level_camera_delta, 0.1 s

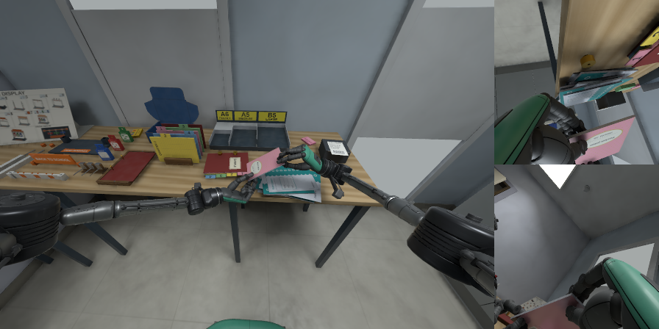R 121 373 454, -93 30 21, -31 -95 -2, 1, tips 15 37 124, 24 53 126, 7 54 126, -11 43 56, -22 42 51. L 17 436 440, 70 -44 56, -54 -84 1, 0, tips 15 -39 124, 24 -53 125, 7 -54 125, -10 -40 59, -21 -39 54. Base. Head 3 38. Camera 1404, 0 65 76, 100 0 0

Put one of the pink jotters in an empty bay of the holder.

R500500500500500500502t500499499i500501499m500502499r500500500l500500500 L500500500500500500500t501487495i498507497m499505498r500499498l500500499 B500500500 E501500
